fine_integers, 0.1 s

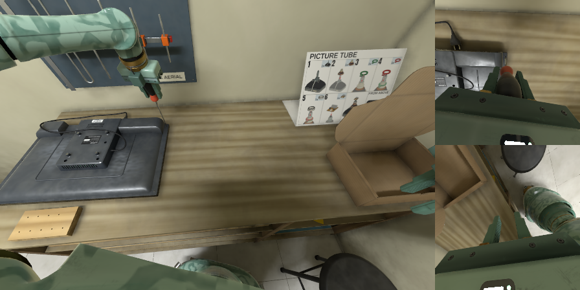R 355 -328 968, -1 1 -100, -100 0 1, 30. L 614 334 921, 20 2 -98, 8 -100 0, 35. Base. Head 11 53. Camera 184 15 1262, 59 12 -80, 20 -98 0
35478,-32813,96788,-22227,22188,135,2984,61352,33437,92125,-31150,-1171,-3136,3459,0,0,0,2001,9213

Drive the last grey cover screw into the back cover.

35479,-32796,96780,-22226,22191,140,2984,61336,33596,92161,-29900,-9356,-3163,0,-6,-5,-2,1998,9209
